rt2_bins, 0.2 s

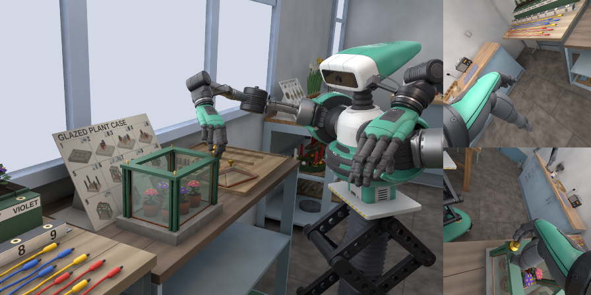R 531 -11 214, 1 0 -100, -30 95 -1, 32, tips 15 23 124, 23 71 125, 6 70 125, -10 41 66, -22 39 59. L 300 484 302, 0 1 -100, -91 -42 0, 96, tips 15 12 123, 21 -106 124, 4 -106 125, -13 -107 122, -28 -104 102. Base. Camera 753 1176 550, -19 -94 -26, -98 19 5

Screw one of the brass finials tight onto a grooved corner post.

0 128 129 126 129 128 179 169 128 128 128 128 128 128 128 128 128 128 128 128 128 128 128 128 128 128 128 128 128 0 128 128 128 128 128 128 128 128 128 128 128 128 128 128 128 128 128 128
